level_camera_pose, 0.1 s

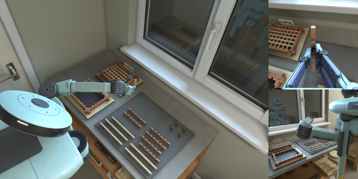R 22 1082 971, 35 70 62, 84 6 -54, 9. Base. Camera 1250, 3 75 66, 100 -4 0
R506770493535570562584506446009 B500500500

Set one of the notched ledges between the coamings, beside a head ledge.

R495771496530579553582507443000
